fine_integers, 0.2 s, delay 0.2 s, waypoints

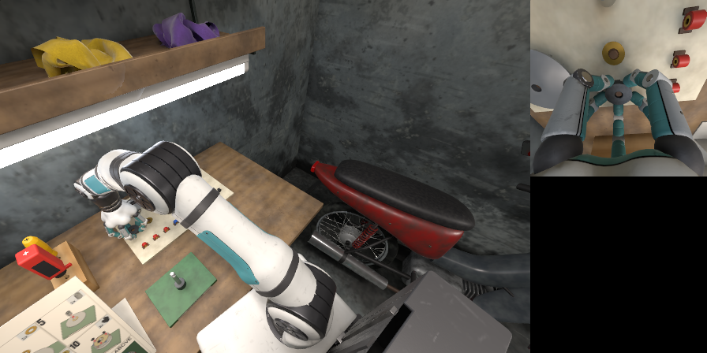R 633 279 27, 0 0 -100, -66 75 0, 36, tips 0 -25 146, 24 -8 146, 16 21 146, -16 21 146, -24 -8 146. Base. Camera 7 139 730, 56 -43 -71, -61 -79 0
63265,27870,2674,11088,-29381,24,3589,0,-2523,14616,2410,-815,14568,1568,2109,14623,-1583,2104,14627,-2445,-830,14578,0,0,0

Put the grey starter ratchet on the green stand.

63251,27883,3886,11087,-29382,26,2089,0,-986,13869,405,-114,13457,204,201,13401,-187,243,13448,-435,-117,13451,-29,28,-2
